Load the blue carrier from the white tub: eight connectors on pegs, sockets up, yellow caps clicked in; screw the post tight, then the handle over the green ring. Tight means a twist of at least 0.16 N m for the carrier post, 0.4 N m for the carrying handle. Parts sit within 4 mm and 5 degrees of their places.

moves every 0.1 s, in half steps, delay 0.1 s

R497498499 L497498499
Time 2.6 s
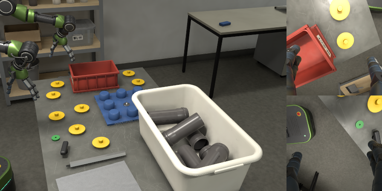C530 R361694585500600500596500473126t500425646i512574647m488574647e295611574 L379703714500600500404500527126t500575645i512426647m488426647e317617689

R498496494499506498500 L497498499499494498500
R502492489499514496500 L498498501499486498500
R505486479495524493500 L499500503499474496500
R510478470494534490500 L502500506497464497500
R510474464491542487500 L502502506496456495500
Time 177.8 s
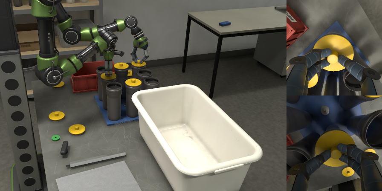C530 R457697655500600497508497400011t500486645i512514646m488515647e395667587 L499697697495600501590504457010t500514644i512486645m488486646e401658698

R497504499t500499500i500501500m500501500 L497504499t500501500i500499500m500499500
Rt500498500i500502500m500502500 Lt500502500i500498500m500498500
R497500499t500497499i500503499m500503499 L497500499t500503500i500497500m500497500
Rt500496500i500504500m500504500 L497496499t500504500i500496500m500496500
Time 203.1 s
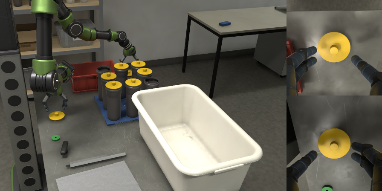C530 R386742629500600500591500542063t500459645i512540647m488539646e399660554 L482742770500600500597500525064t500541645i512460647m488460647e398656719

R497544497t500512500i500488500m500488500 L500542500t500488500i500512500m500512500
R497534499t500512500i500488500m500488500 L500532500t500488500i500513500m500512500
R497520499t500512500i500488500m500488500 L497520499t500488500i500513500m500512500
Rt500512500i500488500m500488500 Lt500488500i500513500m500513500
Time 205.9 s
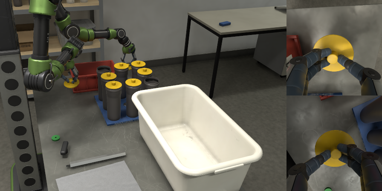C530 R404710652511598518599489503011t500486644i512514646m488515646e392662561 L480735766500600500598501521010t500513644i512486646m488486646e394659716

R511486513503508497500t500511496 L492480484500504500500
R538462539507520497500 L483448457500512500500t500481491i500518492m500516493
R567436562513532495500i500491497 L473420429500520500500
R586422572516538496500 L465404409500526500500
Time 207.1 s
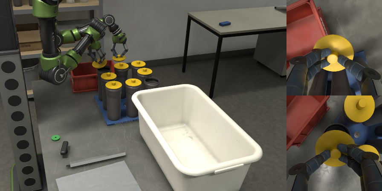C530 R446687674522596519585491448011t500486645i512514646m488514646e401667592 L465701728500600501599500485010t500513644i512486646m488486646e370667698

R640492491496550512500t500513494i500489495 L448430381498532501500
R638494481496550512500t500514494m500487495 L450436376498532501500
R637496471496550512500t500515493i500488495 L452446370498534501500
R636496463496550512500m500486494 L455460365498536501500
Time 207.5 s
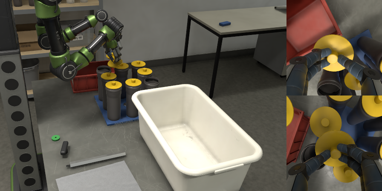C530 R466686673519598512570495429011t500486645i512514646m488514646e409666599 L458692712500600501595500470010t500513644i512486646m488486646e364667695

R632498453497550514500t500516493i500487495 L458474362498536501500
R630498448497550514500m500485494 L460486363498536501500
R629500440497550514500 L463496375498532501500
R628502436497550514500 L468502394496528501500
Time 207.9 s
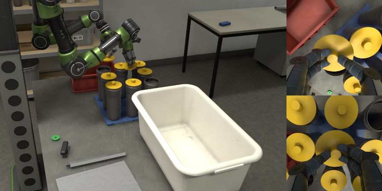C530 R487686666513599506548499412010t500486644i512514646m488514646e420664604 L452687691500600501588500452010t500513644i512486646m488486646e358667694

R623504431497550514500 L477506423496520501500
R619506426497548514500 L487504454
R606510429496544512500
R587512437498538511500
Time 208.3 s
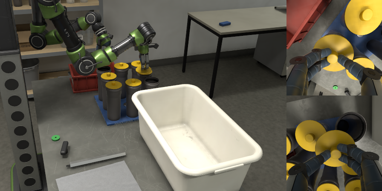C530 R509687653504600501520500402010t500486644i512514646m488514646e435659605 L448688679500600500582500443010t500513644i512486646m488486646e355667695

R561510453498528507500
hold
R513500489t500510496i500491496m500489495
Ri500491497m500489496
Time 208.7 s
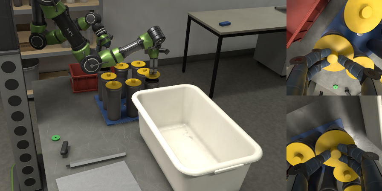C530 R517689648500600500508500400011t500486644i512514646m488514646e439658604 L448688678500600500582500443010t500513644i512486646m488486646e355667695

hold
Rt500511496
hold
hold
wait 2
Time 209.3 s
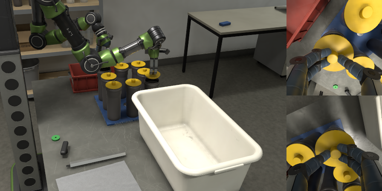C530 R517689648501600500508500400011t500486645i512514646m488514646e440657604 L448688679500600500582500443010t500514644i512486646m488486646e355667695

Lt500482492
R498498501
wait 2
R496516501496500501500 L497518499503502503500
R494534502 L497536499507502506500
R494546502 L497548499
R496544501497500499500 L498548501
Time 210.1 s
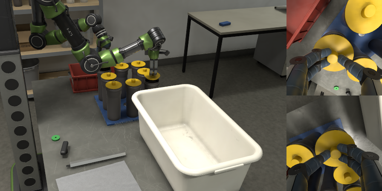C530 R517692648500600499508499400011t500486645i512514646m488514646e439657604 L448692678498600502582503442010t500514644i512486646m488486646e355667695

R496540500 L498542501
R496532500 L497536499
R496522500 L497524499
hold
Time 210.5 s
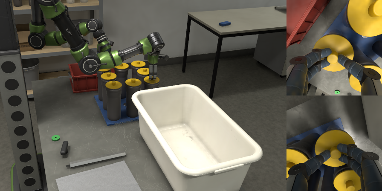C530 R517698648501600498508498400011t500486645i512514646m488514646e438658604 L448698678497600502581504442010t500513644i512486646m488486646e353667695

R497510499t500512496i500489496m500487495
Rt500514494i500488495m500486494 Li500519491m500517493
Rt500516493i500486494m500484493
hold
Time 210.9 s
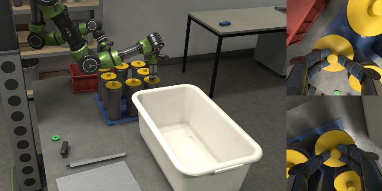C530 R517698648501600498508498400010t500486644i512514646m488514646e438658604 L448698678498600502581503442010t500513644i512486646m488486646e353666695

R497506499t500517493i500485494m500483493 L496508501
R496500500 L496502501t500481491i500520491m500518492
R496496500t500518492 L496498501
R496494500 L496494501
R497492499
R497492499t500515494i500487495m500485494 L496494500
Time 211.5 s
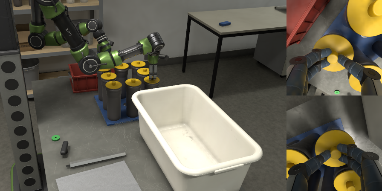C530 R517698648500600498508498400010t500486644i512514646m488514646e438658604 L448698679497600502581504442010t500513644i512486646m488486646e353667695

R497492499500500500500t500511496i500490496m500488495 L497494499
hold
hold
hold
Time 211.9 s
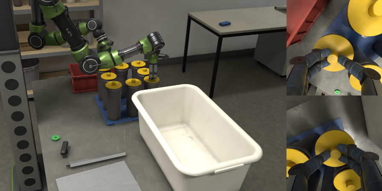C530 R517697648500600498508498400011t500486645i512514646m488514646e438658604 L448697679497600503581504442010t500513644i512486646m488486646e353667695

R498484501
R498468501
R498454501
R497454499
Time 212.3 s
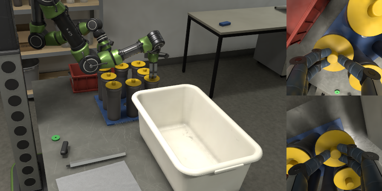C530 R517694648500600498508498400011t500486645i512514646m488514646e438658604 L448697679497600503581504442010t500513644i512486646m488486646e353667695

R497466499
hold
hold
hold
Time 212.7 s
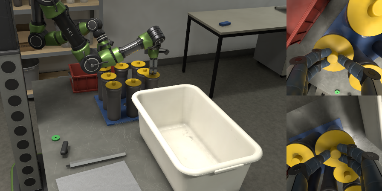C530 R517689648500600498508498400011t500486645i512514646m488514646e439657605 L448697679497600503581504442010t500513644i512486646m488486646e353667695

hold
R497514499
R499532498503500501500
R497542497
R497542499
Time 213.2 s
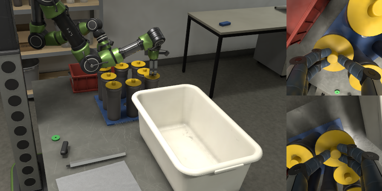C530 R517692648500600498508498400011t500486645i512514646m488514646e439658604 L448697679497600503581504442010t500513644i512486646m488486646e353667695

R497538499 L497498499
R497532499
R497522499
hold
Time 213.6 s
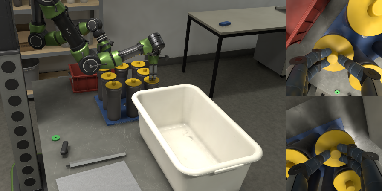C530 R517698648500600499508499400011t500486645i512514646m488514646e438658604 L448697679497600503581504442010t500513644i512486646m488486646e353667695

Rt500513495i500489496m500487495
Rt500515494i500487495m500484494
Rt500518492i500485493m500482492
hold
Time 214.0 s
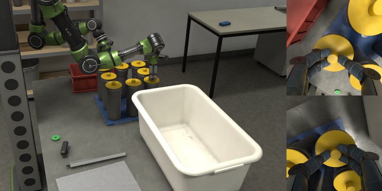C530 R517698648500600499508499400011t500486644i512514646m488514646e438658604 L448697678497600503581504442010t500513644i512486646m488486646e353667695

hold
R497504499i500485494
R497498499t500519492i500484494m500481492
R497494499t500519491i500484493
R497492499
R497490499
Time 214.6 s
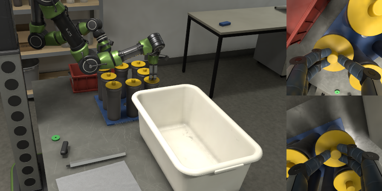C530 R517698648500600499508499400010t500486644i512513645m488514646e438658604 L448697679497600503581504442010t500513644i512486646m488486646e353667695

Rt500514495i500488496m500486494
Rt500512496i500489496m500487495
hold
Ri500490496
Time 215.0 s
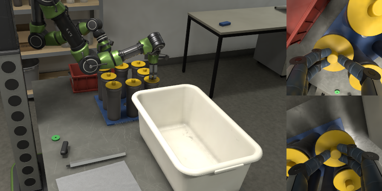C530 R517697648500600499508499400011t500486645i512513646m488514646e438658604 L448697679497600503581504442010t500513644i512486646m488486646e353667695

hold
Rt500506498i500495498m500494498 Lt500490497i500511496m500509497
Rt500500499i500499500m500499500 Lt500499500i500501500m500501500
R497496499t500498500i500501500m500501500 L497496499t500501500i500499500m500499500
R497494499t500497500i500503500m500503500 L497494499t500502500i500497500m500497500
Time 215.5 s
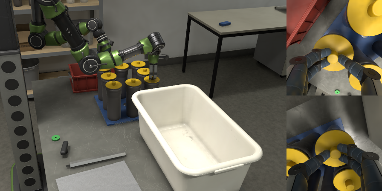C530 R517697648500600499508499400014t500484645i512514646m488515646e438658604 L448697679497600503581504442013t500515645i512485647m488485646e353667695

R497482499t500497500i500504500m500504500 L498486501t500503499i500497499m500496499
R497462499499500498500t500492500i500509500m500509500 L498472501t500509500i500491500m500491500
R488442485499500496500t500484500i500516500m500516500 L498454501t500519500i500483500m500483500
R473428459495500493500t500477500i500523500m500523500 L497436499t500525502i500476501m500477501
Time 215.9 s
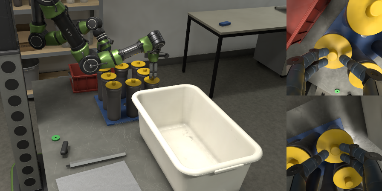C530 R517692647501600499508499400030t500476645i512522646m488523646e438658604 L448694679497600502581504442030t500524644i512477646m488477646e354667695

R455432427494498490500t500475500i500525500m500525500 L497430499t500525501i500475500m500476500
R439448401491498487500 L497432499
R428472386487498483500i500511500 L497448499m500490500
R421490378487498483500 L497468499
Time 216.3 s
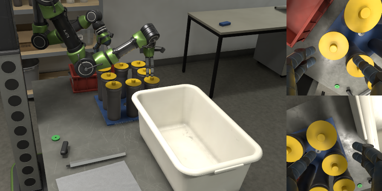C530 R510684637506600496509495400075t500453645i512545646m488546647e433660601 L448684679497600502581504442076t500547646i512454647m488455646e358667695

R420504376485498484500
R421512378485498484500
R421520378486498486500
R422528380484498487500
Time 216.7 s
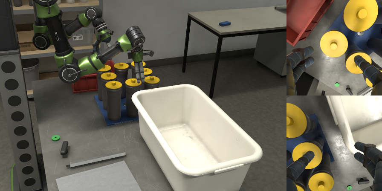C530 R497684615517598488509486401079t500451645i512548647m488548646e413666593 L448681678497600502581504442079t500549645i512452646m488452647e360667695

R424536381486498491500
R427544382484496493500
R430552385486496497500
R433560387487494499500
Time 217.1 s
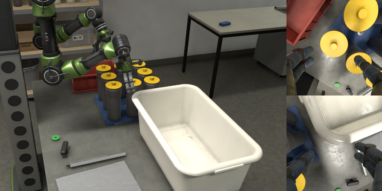C530 R487690598522596482510480403079t500451645i512548647m488548646e399667591 L448681678497600502581504442079t500549645i512452646m488452647e360667695

R438568389487494501500
R442572389488492502500
R445576390486492503500
R445578390487492505500
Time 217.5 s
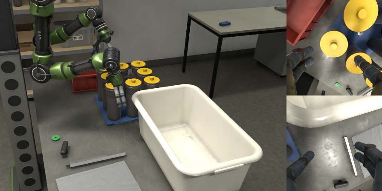C530 R478700580522595477513474404079t500451645i512548647m488548646e387666594 L448681678497600502581504442079t500549645i512452646m488452647e360667695

R446580392488492507500
R448580392490492506500
R446580392490490508500
R445580390490490508500
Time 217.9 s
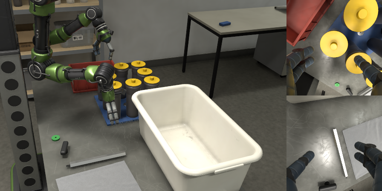C530 R469713562521594473519469407079t500451645i512548647m488548646e384665598 L448681678497600503581504442079t500549645i512452646m488452647e360667695

R445578390490490508500
R446576392490490508500
R449568402492490507500
R457556416492490507500
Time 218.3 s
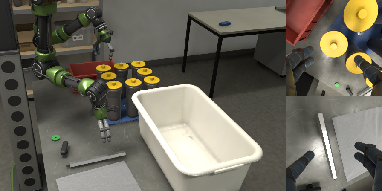C530 R461725545519593470525466410079t500451645i512548647m488548646e388666601 L448681678497600503581504442079t500549645i512452646m488452647e360667695

R468540439
R480522465
hold
hold
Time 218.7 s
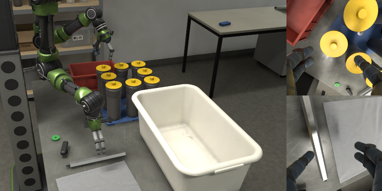C530 R456732536518593468529464411079t500451645i512548647m488548646e392666600 L448681678497600503581504442079t500549645i512452646m488452647e360667695

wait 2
L498498501
R500492500e500492500 L498492501e500492500
R500478500e500480500 L498478501e500480500
R498460501e500462500 L498462501e500462500
